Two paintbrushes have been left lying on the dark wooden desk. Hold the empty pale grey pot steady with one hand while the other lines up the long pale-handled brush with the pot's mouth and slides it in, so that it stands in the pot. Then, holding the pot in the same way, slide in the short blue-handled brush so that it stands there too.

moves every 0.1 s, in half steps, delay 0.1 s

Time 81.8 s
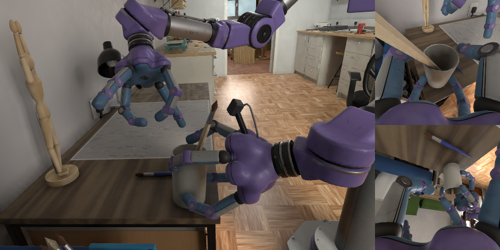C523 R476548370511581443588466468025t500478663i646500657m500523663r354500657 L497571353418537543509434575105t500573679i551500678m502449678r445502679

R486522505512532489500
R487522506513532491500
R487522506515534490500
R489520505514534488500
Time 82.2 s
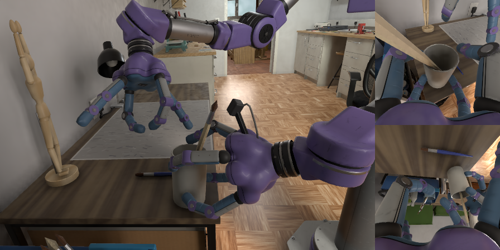C523 R473553371505586449574463445025t500478663i646500657m500523663r354500657 L497571353418537543509434575105t500573679i551500678m502449678r445502679

R489522505512534489500
R489522505513534491500
R489522505513534491500
R490520507513534491500
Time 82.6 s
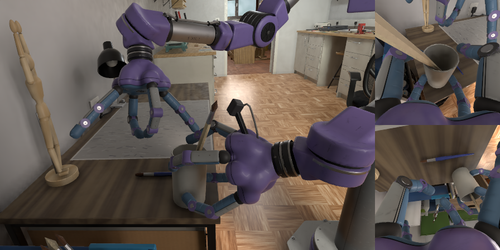C523 R470558372500590457555464424025t500478663i646500657m500523663r354500657 L497571353418537543509434575105t500573679i551500678m502449678r445502679

R491522508513534491500
R493522507513534491500
R493522507513534491500
R493520507512534492500
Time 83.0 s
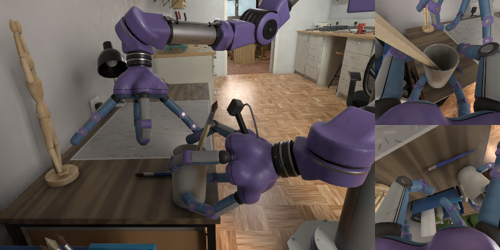C523 R468563374497594466531468410025t500478663i646500657m500523663r354500657 L497571353418538543509434575105t500573679i551500678m502449678r445502679

R496520508512534492500
R497520509512532492500
R497516507510528493500
R497512507509524496500
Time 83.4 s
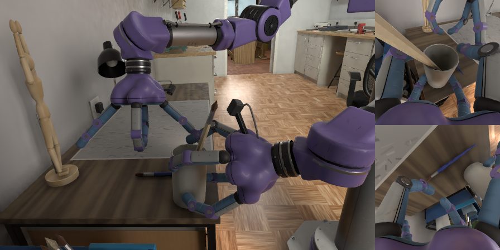C523 R467567377496597474506475403025t500478663i646500657m500523663r354500657 L497571353418537543509434575105t500573679i551500678m502449678r445502679

R499510506506516498500
R499506503503510498500
hold
R500500500502502499500
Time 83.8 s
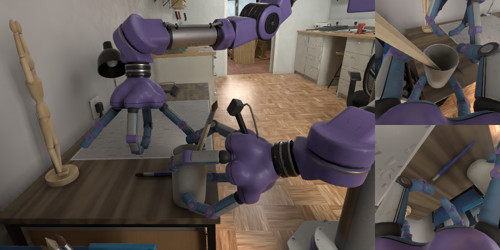C523 R467569378496598479495478403025t500478663i646500657m500523663r354500657 L497571353418537543509434575105t500573679i551500678m502449678r445502679

hold
hold
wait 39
R500508500t500502500m500498500
R499516498t500502499i499500502m500497499r501500501
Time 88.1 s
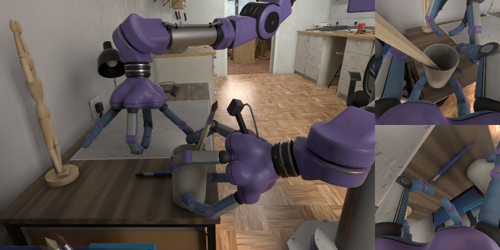C523 R467569378496598479494479402025t500478663i646500657m500523663r354500657 L497571353418537543509434575105t500573679i551500678m502449678r445502679

R499530498t500501500i500500501m501500500r500500501
R498540501m500499500
R501548502
R500548500
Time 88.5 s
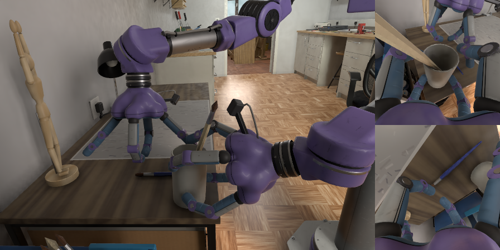C523 R467576378496598479494479402022t500479663i645500658m500521663r354500658 L497571353418538543509434575105t500573679i551500678m502449678r445502679

R500544500r499500499
R500538500
R500528500
R500520500
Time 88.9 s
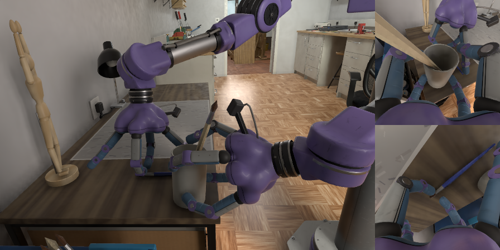C523 R467585378496598479494479402022t500479663i646500658m500520663r355500659 L497571353418538543509434575105t500573679i551500678m502449678r445502679

R500514500
R500510500
hold
R498508501
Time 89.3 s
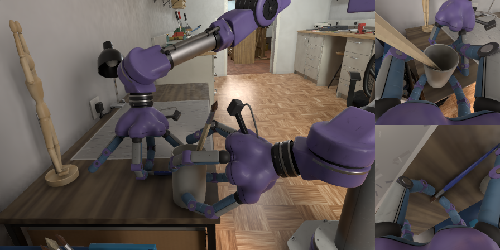C523 R467587378497598479494479402022t500479663i648500656m500520663r355500659 L497571353418537543509434575105t500573679i551500678m502449678r445502679

hold
Ri497499503
R499506498501498504500
Ri496499503
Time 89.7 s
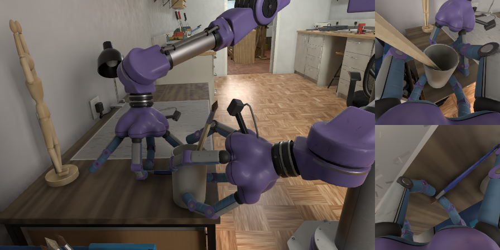C523 R467587378497598479494479402021t500480662i648500656m500520663r355500659 L497570353418537543509434575105t500573679i551500678m502449678r445502679

Ri498499502
Ri497499503
Ri495499504
Rt500499501i494499505
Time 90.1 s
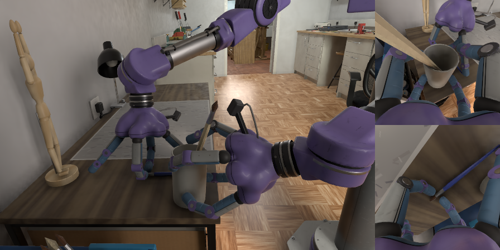C523 R467587378497598479495479402021t500480662i649500655m500520663r355500659 L497570353418537543509434575105t500573679i551500678m502449678r445502679

hold
Ri494498505
hold
Ri494498506
Rt500499502
Ri493499507
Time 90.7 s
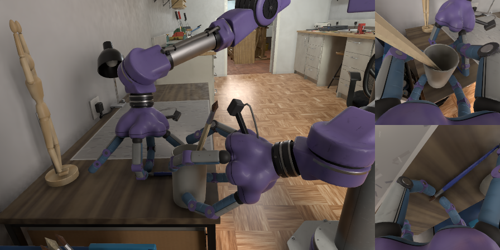C523 R467587377497598479495479402021t500480662i648500655m500520663r355500659 L497570353418537543509434575105t500573679i551500678m502449678r445502679

Ri495499505
Rt500498501i496499503
hold
Ri495499505
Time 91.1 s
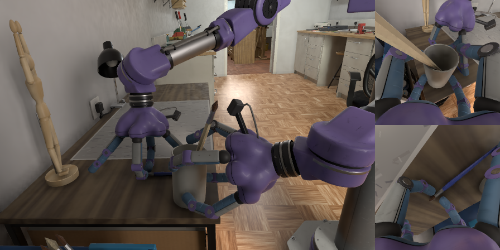C523 R467587377497598479495479402021t500479663i646500657m500520663r355500659 L497570353418537543509434575105t500573679i551500678m502449678r445502679

hold
Ri497499503
hold
Rt500499501i496500503
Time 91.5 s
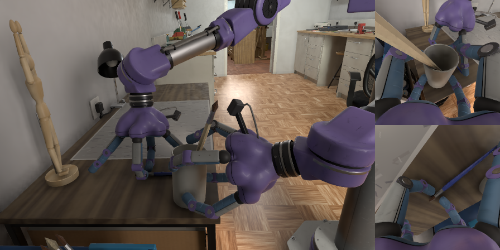C523 R467587377497598479495479402022t500479663i647500657m500520663r355500659 L497570353418537543509434575105t500573679i551500678m502449678r445502679

hold
Ri495500504
hold
R496508501i496499503
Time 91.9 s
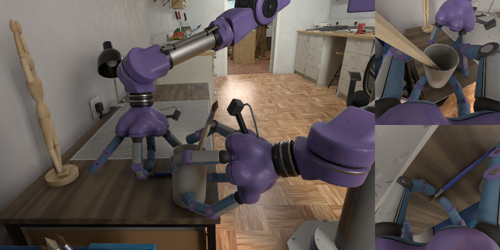C523 R467587378498598479495479402022t500479663i645500658m500520663r355500659 L497570353418537543509434575105t500573679i551500678m502449678r445502679

Ri496499502
Ri498499501
Rt500500499i499499500
Rt500500499i500499499
Ri501499498
Ri502498497
Ri503498496
Ri504498495
Ri505498494
Ri505499493
